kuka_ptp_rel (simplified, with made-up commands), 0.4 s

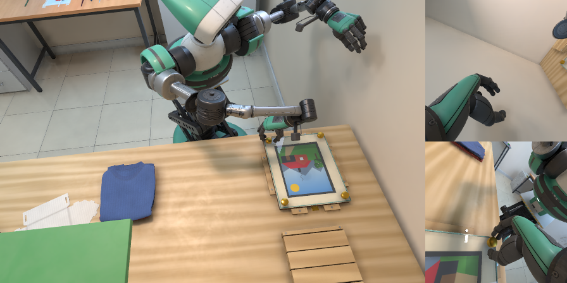R joints 112 -6 -104 56 -60 115 28, 482 35 43, -1 1 -100, -82 -57 1, 29, tips 15 25 124, 24 68 126, 6 68 126, -10 40 64, -21 38 57. L joints 149 105 -97 135 66 -51 7, 505 366 330, 72 24 -65, -68 42 -60, 43, tips 15 -18 125, 24 -76 125, 6 -76 125, -10 -41 66, -21 -39 60. Torso joints 134. Base. Camera 877 -461 922, -49 28 -82, 58 82 -6

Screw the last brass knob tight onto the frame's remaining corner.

R: PTP_REL {A1 3.01, A2 2.34, A3 0.35, A4 18.64, A5 -21.56, A6 -0.74, A7 -35.46}
R: GRIP(28.7)
R: SET_ring({ring_x 0.1, ring_y -0.1, ring_z 1.2})
R: SET_little({little_x -0.4, little_y 0.5, little_z 1.3})
L: PTP_REL {A1 -0.08, A2 -0.12, A3 -0.10, A4 -0.03, A5 -0.17, A6 0.05, A7 0.13}
L: GRIP(43.2)
